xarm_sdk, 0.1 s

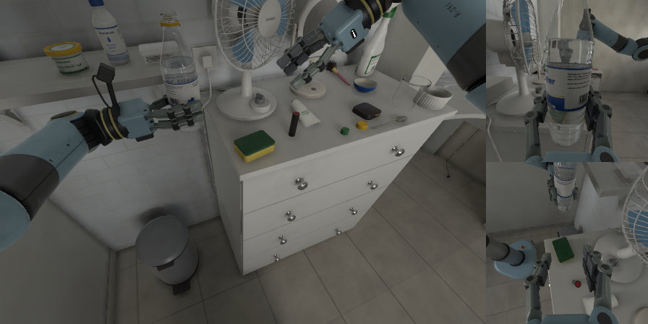R 510 -280 1149, 20 68 -71, 98 -18 10, 56. L 552 -79 1104, 2 -100 5, -100 -2 0, 55. Head -21 46. Camera 146 -30 1334, 64 -25 -72, -37 -93 0
right.set_servo_cartesian([510.1, -280.2, 1148.8, 172.3, -44.4, 84.8])
right.set_gripper_position(461)
left.set_servo_cartesian([552.0, -78.6, 1104.3, -2.0, -87.0, 93.4])
left.set_gripper_position(449)
head.move(-21.5, 46.1)

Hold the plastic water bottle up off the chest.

right.set_servo_cartesian([506.4, -334.6, 1126.4, 172.6, -37.4, 88.6])
left.set_servo_cartesian([543.4, -70.4, 1076.5, -117.5, -88.0, 209.2])
left.set_gripper_position(375)
